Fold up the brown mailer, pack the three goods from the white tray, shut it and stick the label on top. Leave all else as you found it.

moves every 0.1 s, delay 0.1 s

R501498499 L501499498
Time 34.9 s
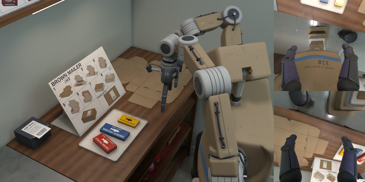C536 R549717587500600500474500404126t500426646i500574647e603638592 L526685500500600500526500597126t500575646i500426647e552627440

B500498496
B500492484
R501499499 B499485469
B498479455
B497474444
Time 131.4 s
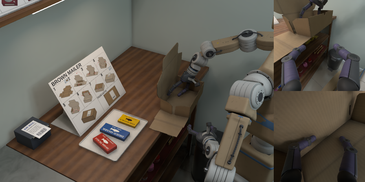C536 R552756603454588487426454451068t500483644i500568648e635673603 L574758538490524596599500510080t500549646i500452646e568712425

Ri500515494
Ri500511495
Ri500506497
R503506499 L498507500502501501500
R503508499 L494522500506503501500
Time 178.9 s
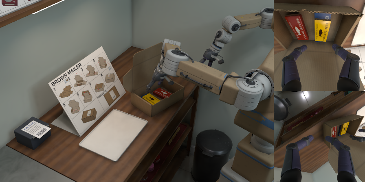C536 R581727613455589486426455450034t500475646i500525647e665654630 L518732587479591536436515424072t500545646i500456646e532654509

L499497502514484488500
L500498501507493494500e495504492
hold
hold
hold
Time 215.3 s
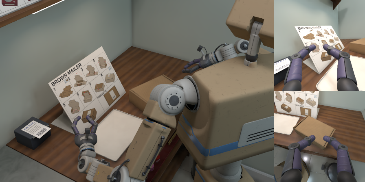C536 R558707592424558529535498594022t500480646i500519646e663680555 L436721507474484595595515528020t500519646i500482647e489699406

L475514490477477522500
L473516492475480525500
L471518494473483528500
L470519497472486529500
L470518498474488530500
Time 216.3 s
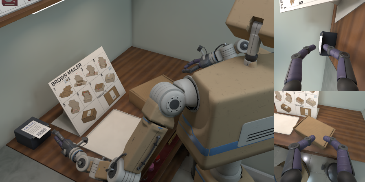C536 R558707592424558529535498594022t500480646i500519646e663680555 L403742501429501571509599507020t500519646i500482647e486704420

L486501505496499505500
L493498503
L499498501
hold
hold
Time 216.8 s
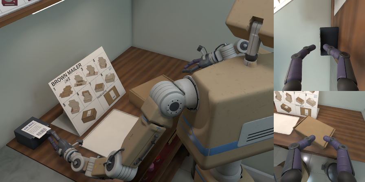C536 R558707592424558529535498594022t500480646i500519646e663680555 L398743503428500569500600500020t500519646i500482647e484706428

hold
hold
L502498500
L502497501
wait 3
L490499506t500495500i500505500
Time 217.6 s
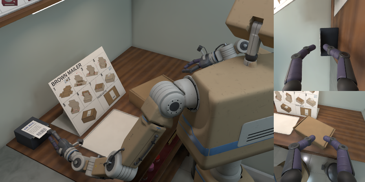C536 R558707592424558529535498594022t500480646i500519646e663680555 L398743504428500569500600500020t500519646i500482647e484706428

L480499512
L482499511t500495500i500506500
L490498506t500495500i500506500
L497498502t500495500i500506500
Lt500495500i500506500
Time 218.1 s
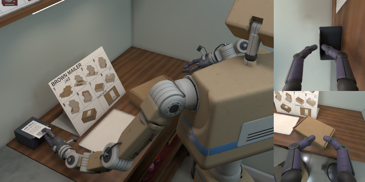C536 R558708592424558529535498594022t500480646i500519646e663680555 L391743508428500569500600501008t500513646i500488647e480705438

Lt500495500i500506500
Lt500497500i500502499
Lt500492496i500513493
Lt500482490i500528483
Lt500473482i500539471
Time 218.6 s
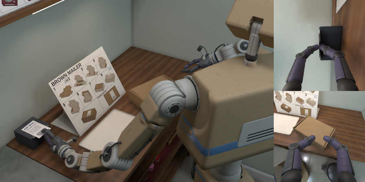C536 R558707592424558529535498594022t500480646i500519646e663680555 L391743508428500569500600500000t500507646i500493647e480705439

Li500539471
hold
hold
L504497497i500537472
L507495495
L513490491
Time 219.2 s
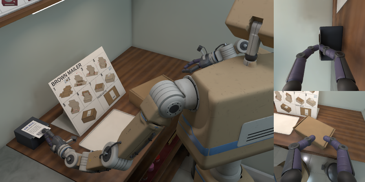C536 R558708592424558529535498594022t500480646i500519646e663680555 L390743508428500569500600500000t500506645i500495646e480705438

L519484488
L525477486500500501500e503492460
L530471483
L533467481
R502499500 L535466481
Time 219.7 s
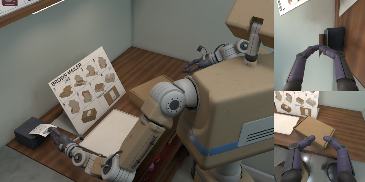C536 R558707592424558529535498594022t500480646i500519646e663680555 L403732501428501569501600499000t500505645i500495646e483699413

R505500502 L536474482501503501500
R507501505 L539481484501506501500
R509501506 L544484491501507501500
R511502507 L549485499501508501500
R512503509 L552487507501509501500e507493488
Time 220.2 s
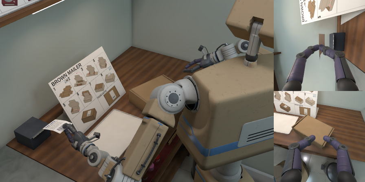C536 R560708594424558529535498594022t500480646i500519646e664680554 L422722494432501574501600499000t500505645i500495646e487691398

R513503510500501500500 L551489514501509501500
R514504510 L549491520501509501500
R514504510 L547492524501509501500
R515504511 L545493527500509501500
R515504511 L545494530500509501500
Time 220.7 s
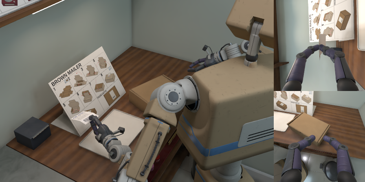C536 R567711599424558530536498593022t500480646i500519646e669680554 L450717503445500583501600500000t500505645i500495646e492691395

R515504512 L544495532501509500500
R515504512 L542496532501509500500
R515504511 L541497532500509500500
R515504511 L541498534500509500500
R515503511 L540498534500509500500
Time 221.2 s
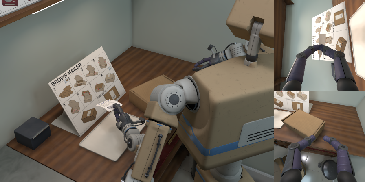C536 R575714606424558530535498594022t500480646i500519646e672679553 L474715521458500591500600500000t500505645i500495646e498702404

R514503511500501500500 L539498534500509500500e505517528
R513503510 L539499534500509500500
R512503509 L539500534500509500500
R511502508 L539500534500509500500
R510502507 L540500535499509500500
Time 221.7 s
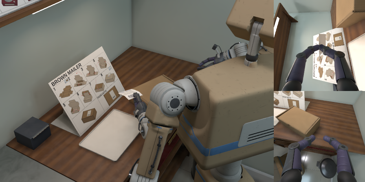C536 R583717613424558530536499593022t500480646i500519646e675678553 L496715541473499596500600501000t500505645i500495646e503711419

R508502506 L539500534499509500500
R506501504 L540500533500509500500
R503500502 L540501533500509500500
L540501532499509500500
R500498498 L540501532499509500500
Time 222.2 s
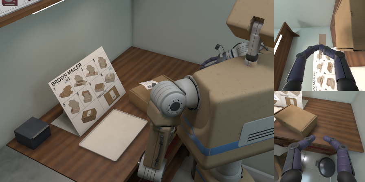C536 R587718617424558530536499593022t500480646i500519646e675677553 L518715562489499599500600501000t500505645i500495646e511717438

L541501532500509500500
L542502532500509500500
L541502530499508500500
L539502526499508499500
L535502522499507499500
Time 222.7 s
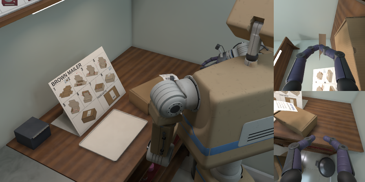C536 R587718617424558530536499593022t500480646i500519646e675677553 L541717580505499600499600501000t500505644i500495646e520716457

L527501517499506500500
R499498498 L521501512500505500500
L511500505
hold
L499499498499500500500
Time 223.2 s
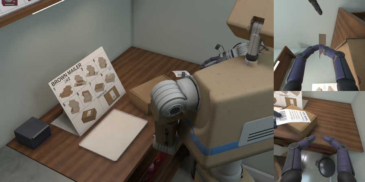C536 R587718617424558530536499593022t500480646i500519646e675677553 L556718590514499599500600501000t500505644i500495646e525714467

hold
L499499499
hold
B500496507
B502488519
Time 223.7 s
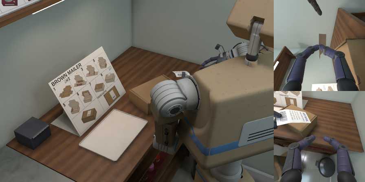C536 R587718617424558530536499593022t500480646i500519646e675677553 L556718590514500599500600500000t500505644i500495646e525713467

B504479532
B505471545
B506465555
B508460563
B509456570
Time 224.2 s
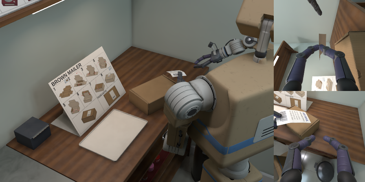C536 R576718622421558520523499597022t500480646i500519646e673677571 L549718591500500600500600500000t500505644i500495646e536713465

B509454572
B509454572
B509454573
B509457567
B508462560
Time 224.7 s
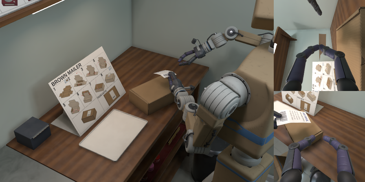C536 R555718627418558498496499600022t500480646i500519646e661677604 L537718590473500596500600500000t500505644i500495646e558713466

B506469550
B504476537
B502484525
B501494510
hold
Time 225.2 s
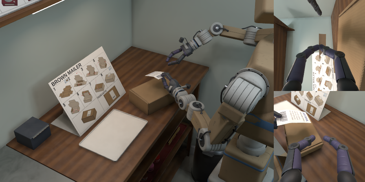C536 R540718628420558484479499598022t500480646i500519646e649677623 L529718588457500591500600500000t500505644i500495646e571714469

hold
hold
hold
hold
hold
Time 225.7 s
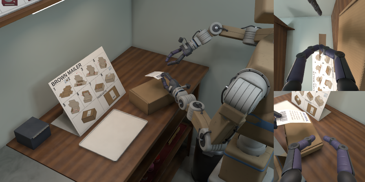C536 R540718628420558484479499598022t500480646i500519646e649677624 L529718588457500590500600500000t500505644i500495646e571713469

hold
L499505500499500499500
R499499498 L498511501498500498500
R493504494 L497513502497501497500t500476485i500538471
R486508490 L498513501496501497500
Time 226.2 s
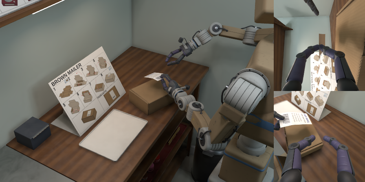C536 R539719627420558483479499598022t500480646i500519646e648678623 L528722589458504591503600497000t500505645i500495646e570713470

R483510488500501500500 L499514499494500496500
R483511487 L500514498493500495500
R484510488 L501512498494500495500
R482511486 L502511498494500494500
R475514479 L502509497490500492500
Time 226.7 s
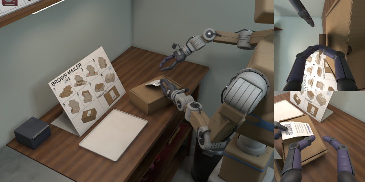C536 R530725622420557484479499598022t500480646i500519646e640680619 L528730589459516590511599487000t500505645i500495646e570713471

R468518471501500500500 L502508496486500489500
R468519471504499501500 L502506496484500488500e488495507
R474520474506497501500 L502504497485500488500e485494509
R486519483506496501500 L501502498490500492500
R497515494505497501500
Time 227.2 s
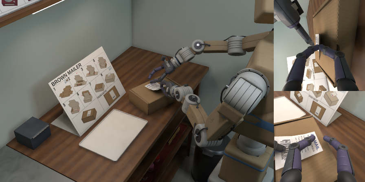C536 R515736608420558484476493597022t500480646i500519646e625684609 L529735588465545582530588464000t500505645i500495646e567711473

R502509498
R503506499
R502505499
hold
Rt500498501
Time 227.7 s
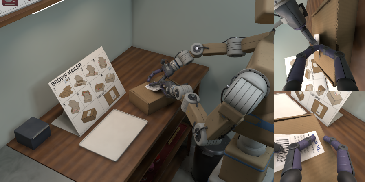C536 R514739608419556483474491596020t500482645i500519646e623684606 L529735588465547581531588463000t500505645i500495646e567711474

hold
Lt500481489i500530480
Lt500493497i500511495
Rt500497502 Lt500501500i500499500
Lt500503500i500497500
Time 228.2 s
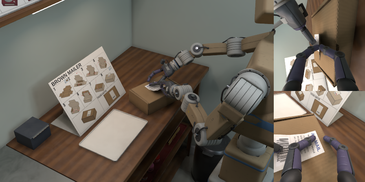C536 R514739608419556483474491596021t500482645i500519646e623684606 L529735588465547581531588463000t500506645i500495646e567711474

Lt500505500i500495500
Lt500512500i500488500
Rt500496502 Lt500514501
Lt500513501
Lt500508500
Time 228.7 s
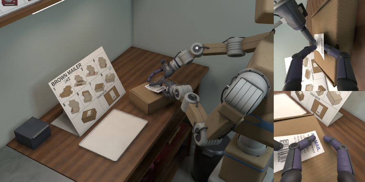C536 R514739608419556483474491596021t500481646i500519646e623684606 L529735588465547581531588463020t500520646i500484646e566711474

Lt500504500
L501499498t500502500
Rt500496501
Lt500499500
hold
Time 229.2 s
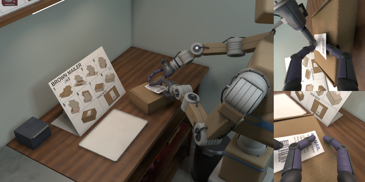C536 R514739608419556483474491596022t500481646i500519646e623684606 L529735588465547581531588463026t500524646i500482646e566711474

Lt500498501
Lt500498501
Lt500497500
hold
Lt500498500
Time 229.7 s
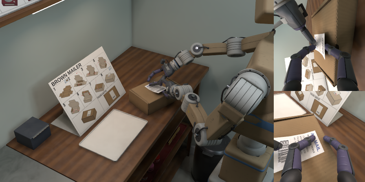C536 R514739608419556484474491596021t500481646i500519646e623684606 L529735588465547581531588463023t500521646i500482646e567711474

hold
Lt500499500
R502507499t500496502
hold
R502508499 L501498498
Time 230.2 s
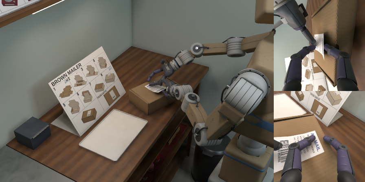C536 R514739608419556483474491596022t500481646i500519646e623684606 L529735588465547581531588463021t500519646i500482646e567711474

L501497497
L503498495
L504499494
L505498493
L506498492
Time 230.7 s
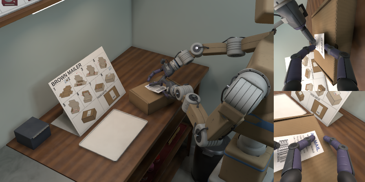C536 R514739608419556483474491596023t500480646i500519646e623684606 L530735587465546581531588463022t500520647i500482646e567712473

L507498491t500498498
L508498491
L509499491
Rt500499501 L508498492
R502508500
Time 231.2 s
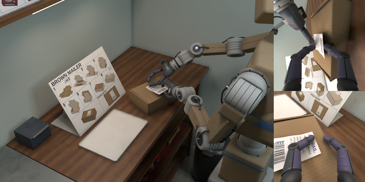C536 R514739608419556483473491596024t500478647i500519646e623684606 L532735584465546581530588463022t500520646i500482646e568713470

Rt500500501
Rt500501500 Lt500500501
hold
hold
L500499499
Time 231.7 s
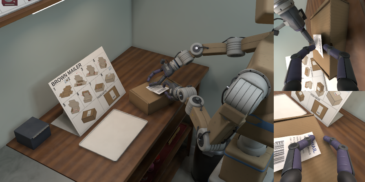C536 R514739608419556483474491596023t500480646i500519646e622684606 L533735583465547581531588463020t500519646i500482646e569713469

L500499498
L499500498
hold
Rt500501500 L500499499
hold
